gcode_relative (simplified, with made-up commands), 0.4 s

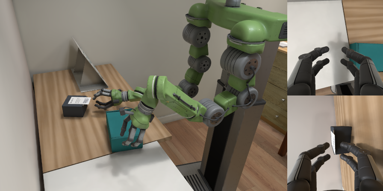R 630 -225 81, 95 -25 -17, -17 4 -98, 27, tips 18 -21 147, 18 21 146, -18 21 146, -18 -22 147. L 540 240 170, 40 -10 -91, -1 -99 11, 32, tips 18 24 147, 18 -24 147, -18 -23 146, -18 24 147. Base. Camera 670 936 773, -23 -84 -50, -97 25 2

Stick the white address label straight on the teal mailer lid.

T1 G91 G1 X33.2 Y-9.0 Z-5.7 A0.0 B0.0 C0.0 S19.6
T1 M100 (thumb) 0.0 3.5 0.5
T1 M100 (index) 0.0 -1.1 0.6
T1 M100 (middle) 0.0 -1.7 0.6
T1 M100 (ring) 0.0 1.0 0.6
T2 G91 G1 X0.0 Y0.0 Z0.0 A0.0 B0.0 C0.0 S31.9
